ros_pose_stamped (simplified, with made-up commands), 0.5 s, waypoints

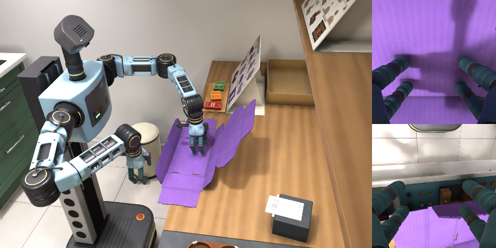R 341 -211 940, 1 26 -97, -1 97 26, 68, tips 18 -42 131, 19 42 131, -19 42 131, -19 -42 131. L 524 43 879, 8 0 -100, 3 100 0, 56, tips 19 37 131, 19 -36 131, -19 -36 131, -19 36 131. Base. Camera 736 -1126 1838, -18 80 -58, 98 18 -6
right_pose: {position: {x: 0.3413, y: -0.2115, z: 0.9401}, orientation: {x: -0.004, y: 0.992, z: 0.129, w: 0.006}}
right_gripper: {position: 0.0676}
right_thumb: {thumb_x: 0.0183, thumb_y: -0.0421, thumb_z: 0.1309}
right_index: {index_x: 0.0186, index_y: 0.0418, index_z: 0.1310}
right_middle: {middle_x: -0.0186, middle_y: 0.0420, middle_z: 0.1313}
right_ring: {ring_x: -0.0186, ring_y: -0.0418, ring_z: 0.1310}
left_pose: {position: {x: 0.5235, y: 0.0429, z: 0.8788}, orientation: {x: 0.016, y: 0.999, z: 0.000, w: 0.040}}
left_gripper: {position: 0.0564}
left_thumb: {thumb_x: 0.0186, thumb_y: 0.0366, thumb_z: 0.1311}
left_index: {index_x: 0.0186, index_y: -0.0361, index_z: 0.1308}
left_middle: {middle_x: -0.0186, middle_y: -0.0363, middle_z: 0.1309}
left_ring: {ring_x: -0.0186, ring_y: 0.0362, ring_z: 0.1311}
base: {forward: 0.0000, left: 0.0000, turn_left: 0.000}

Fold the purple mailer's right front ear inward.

right_pose: {position: {x: 0.3405, y: -0.2157, z: 0.8951}, orientation: {x: 0.014, y: 0.991, z: 0.130, w: 0.004}}
right_thumb: {thumb_x: 0.0183, thumb_y: -0.0415, thumb_z: 0.1315}
right_index: {index_x: 0.0186, index_y: 0.0412, index_z: 0.1310}
right_middle: {middle_x: -0.0186, middle_y: 0.0418, middle_z: 0.1311}
right_ring: {ring_x: -0.0186, ring_y: -0.0420, ring_z: 0.1310}
left_pose: {position: {x: 0.5233, y: 0.0435, z: 0.8699}, orientation: {x: 0.016, y: 0.999, z: -0.001, w: 0.043}}
left_gripper: {position: 0.0620}
left_thumb: {thumb_x: 0.0187, thumb_y: 0.0379, thumb_z: 0.1310}
left_index: {index_x: 0.0186, index_y: -0.0399, index_z: 0.1315}
left_middle: {middle_x: -0.0186, middle_y: -0.0369, middle_z: 0.1310}
left_ring: {ring_x: -0.0186, ring_y: 0.0357, ring_z: 0.1313}
base: {forward: -0.0001, left: 0.0000, turn_left: 0.000}
